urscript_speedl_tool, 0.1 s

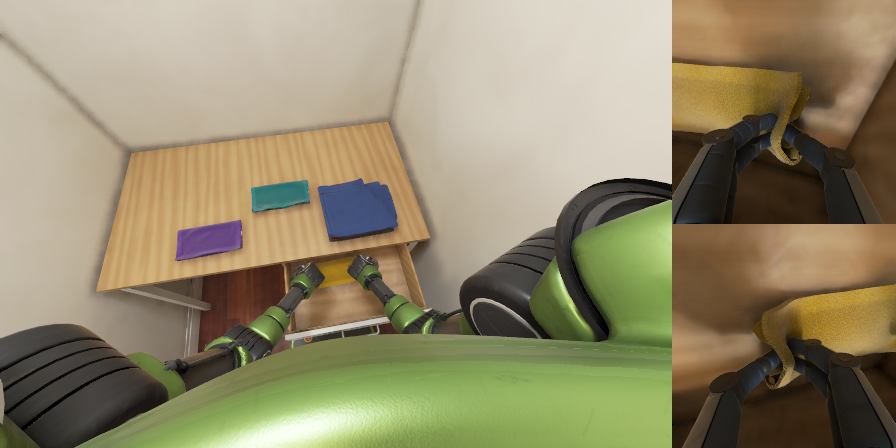R 91 1065 299, -28 94 21, -95 -23 -23, 3, tips 0 -9 146, 12 12 147, -12 11 147. L -112 1066 266, 19 94 29, -97 23 -10, 3, tips 0 5 145, 12 -15 147, -12 -15 147. Base. Head -12 64. Camera 1772, 0 90 44, 100 0 0

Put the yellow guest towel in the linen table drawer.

speedl(in_tool([0.004, -0.008, 0.031, 0.04, 0.02, -0.01]), a=5) # right
rq_move(255) # right
set_thumb([0.000, 0.000, 0.000]) # right
set_index([0.000, 0.000, 0.000]) # right
set_middle([0.000, 0.000, 0.000]) # right
speedl(in_tool([0.007, 0.007, 0.032, -0.05, -0.01, -0.03]), a=5) # left
rq_move(255) # left
set_thumb([0.000, 0.000, 0.000]) # left
set_index([0.000, 0.000, 0.000]) # left
set_middle([0.000, 0.000, 0.000]) # left
set_base([0.000, 0.000, 0.00])
set_head([0.00, 0.00])
